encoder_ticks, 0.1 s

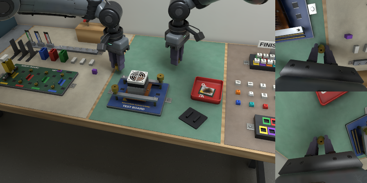R joints 32 11 -54 52 -54 -50 23, 452 -101 52, 1 0 -100, -95 32 0, 23. L joints 14 14 -39 69 -48 -64 62, 387 116 41, 0 0 -100, 32 95 0, 23. Torso joints 775. Base. Camera -335 -205 608, 70 24 -67, 28 -96 -6
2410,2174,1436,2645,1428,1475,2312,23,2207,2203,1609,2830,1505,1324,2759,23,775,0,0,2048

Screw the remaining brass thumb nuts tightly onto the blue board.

2419,2234,1362,2772,1339,1493,2186,0,2134,2173,1703,2891,1563,1249,2940,0,775,0,0,2048
